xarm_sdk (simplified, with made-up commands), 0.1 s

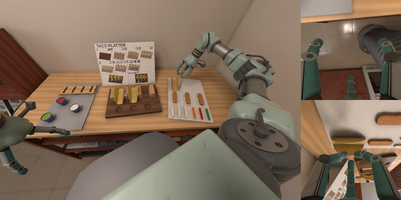R 511 -520 118, 19 30 -94, -45 87 18, 20, tips 0 -18 147, 16 9 146, -15 9 147. L 381 259 169, 0 0 -100, 0 -100 0, 142, tips 0 82 147, 71 -41 147, -71 -41 147. Base. Head -29 50. Camera 92 -38 554, 56 -31 -77, -48 -88 0
right.set_servo_cartesian([511.2, -520.3, 118.2, 168.9, 17.5, -156.1])
right.set_gripper_position(118)
right.move_thumb(0.0, -17.7, 146.6)
right.move_index(15.8, 8.8, 146.5)
right.move_middle(-15.4, 9.1, 146.8)
left.set_servo_cartesian([380.6, 259.4, 168.7, -180.0, 0.1, 0.1])
left.set_gripper_position(850)
left.move_thumb(0.0, 82.0, 146.6)
left.move_index(71.1, -41.1, 146.5)
left.move_middle(-71.1, -41.0, 146.5)
base.move(0.0, 0.0, 0.0)
head.move(-28.8, 50.3)

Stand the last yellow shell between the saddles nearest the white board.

right.set_servo_cartesian([509.2, -539.0, 98.5, 169.6, 17.4, -156.7])
right.set_gripper_position(123)
right.move_thumb(0.0, -17.8, 146.6)
right.move_index(15.8, 8.9, 146.4)
right.move_middle(-15.5, 9.1, 146.7)
left.set_servo_cartesian([380.7, 259.4, 168.6, -180.0, 0.1, 0.1])
base.move(-0.1, -0.1, 0.0)
